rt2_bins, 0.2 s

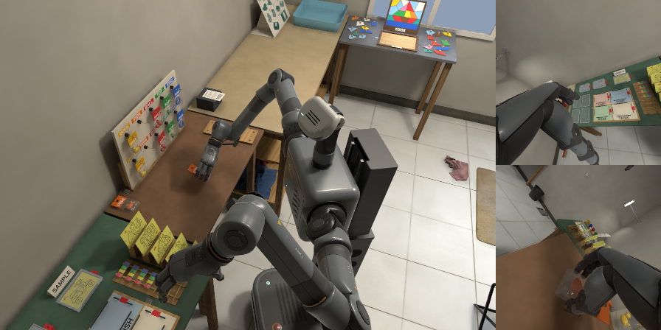R 418 -396 850, 36 13 -92, 32 91 25, 53, tips 17 10 124, 27 80 125, 6 81 125, -16 81 121. L 467 386 1355, 0 0 -100, -100 0 0, 96, tips 17 13 122, 29 -106 123, 6 -107 125, -18 -107 121. Base. Camera 414 777 2098, -11 -69 -71, -99 15 1

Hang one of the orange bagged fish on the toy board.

0 145 120 129 124 87 129 153 128 128 128 128 128 128 128 128 128 128 128 128 128 128 128 128 128 128 0 128 128 128 128 128 128 128 128 128 128 128 128 128 128 128
